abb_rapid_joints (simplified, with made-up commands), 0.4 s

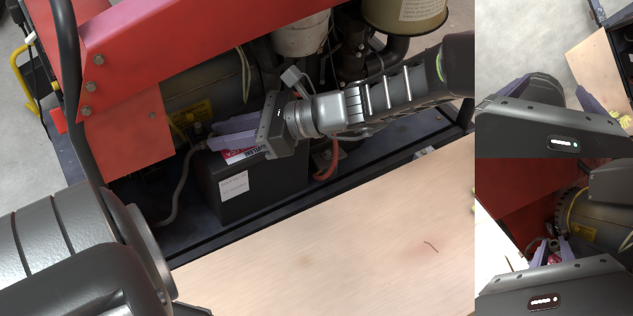R joints 58 69 5 58 86 44 39, 637 -592 212, 91 11 -40, 12 -99 0, 26. L joints -45 37 -9 90 -12 66 43, 456 -75 473, 0 0 -100, 0 -100 0, 110. Torso joints 278. Camera 360 -23 903, 25 -59 -77, -95 -31 -7
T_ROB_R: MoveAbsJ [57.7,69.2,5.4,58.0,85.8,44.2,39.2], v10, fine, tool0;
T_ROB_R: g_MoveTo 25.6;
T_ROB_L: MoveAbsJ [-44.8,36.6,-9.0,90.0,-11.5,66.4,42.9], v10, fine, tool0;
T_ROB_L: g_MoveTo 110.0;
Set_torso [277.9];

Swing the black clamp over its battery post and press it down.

T_ROB_R: MoveAbsJ [59.8,71.0,7.2,55.3,88.4,44.6,37.9], v80, fine, tool0;
T_ROB_R: g_MoveTo 0.0;
